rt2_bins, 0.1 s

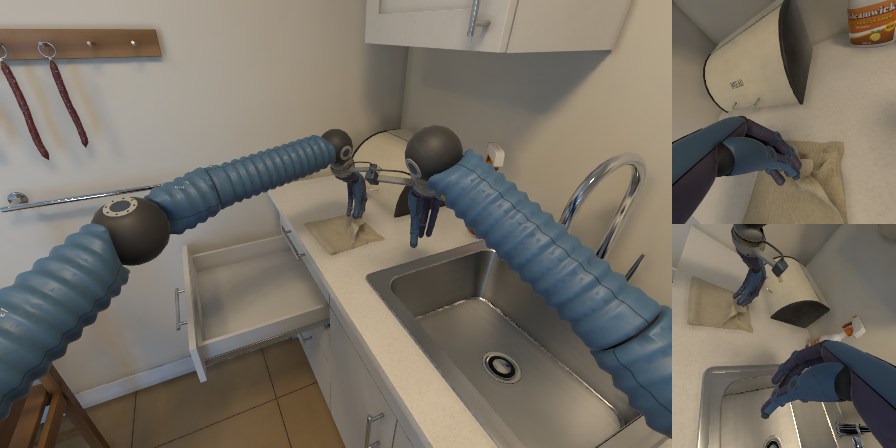R 854 -118 1075, -2 0 -100, 100 0 -2, 28, tips 14 20 144, 23 63 142, 6 63 142, -10 64 137. L 1057 78 983, -15 -11 -98, -99 3 14, 0, tips 14 -39 143, 24 -46 142, 6 -46 143, -10 -42 137. Camera 241 -167 1457, 80 30 -51, 36 -93 0

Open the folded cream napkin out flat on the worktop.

0 143 136 122 128 129 128 194 128 128 128 128 128 128 128 128 128 128 128 128 128 138 132 117 126 128 255 128 128 128 128 128 128 128 128 128 128 128 128
